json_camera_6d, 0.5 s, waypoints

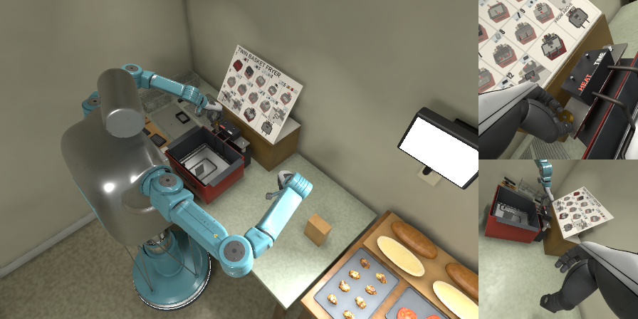R 161 121 1186, 0 62 79, -2 -79 62, 58, tips 15 10 124, 21 84 125, 4 83 125. L -118 -198 1624, 0 62 79, -90 34 -26, 11, tips 21 -30 124, 21 -66 126, 5 -46 121. Base. Camera 2139, -1 -62 -78
{"right": {"position": [0.161, 0.121, 1.186], "rotation": [-1.000, 0.020, -0.011, -0.023, -0.786, 0.618], "gripper": 0.058, "thumb": [0.015, 0.010, 0.124], "index": [0.021, 0.084, 0.125], "middle": [0.004, 0.083, 0.125]}, "left": {"position": [-0.118, -0.198, 1.624], "rotation": [0.426, 0.711, -0.560, -0.905, 0.338, -0.260], "gripper": 0.011, "thumb": [0.021, -0.030, 0.124], "index": [0.021, -0.066, 0.126], "middle": [0.005, -0.046, 0.121]}, "base": [0.000, 0.000, 0.000]}

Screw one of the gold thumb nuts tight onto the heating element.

{"right": {"position": [0.161, 0.121, 1.186], "rotation": [-1.000, 0.020, -0.012, -0.023, -0.786, 0.618], "gripper": 0.059, "thumb": [0.015, 0.010, 0.124], "index": [0.021, 0.083, 0.125], "middle": [0.004, 0.083, 0.125]}, "left": {"position": [-0.115, -0.198, 1.622], "rotation": [0.415, 0.714, -0.564, -0.910, 0.330, -0.252], "gripper": 0.029, "thumb": [0.017, -0.022, 0.124], "index": [0.021, -0.074, 0.126], "middle": [0.005, -0.066, 0.124]}, "base": [0.000, 0.000, 0.000]}
